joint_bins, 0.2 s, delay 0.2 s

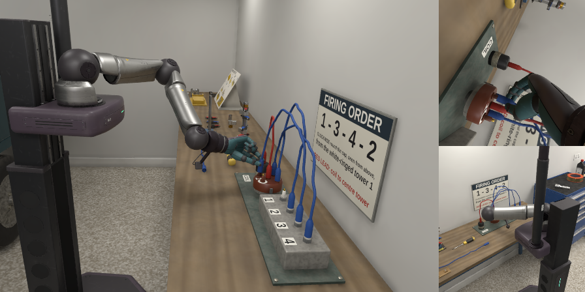R joints -53 95 -57 108 4 -76 -12, 630 70 920, 88 -26 -39, 29 96 2, 8, tips 15 34 124, 22 56 125, 6 57 126, -10 43 56, -22 42 51. Torso joints 798. Base. Camera 524 -989 1329, -3 95 -32, 100 5 5

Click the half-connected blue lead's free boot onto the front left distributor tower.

129 130 130 126 130 128 127 0 128 128 128 128 129 128 128 128 128 128 128 128 128 128 128 128 128 128 128
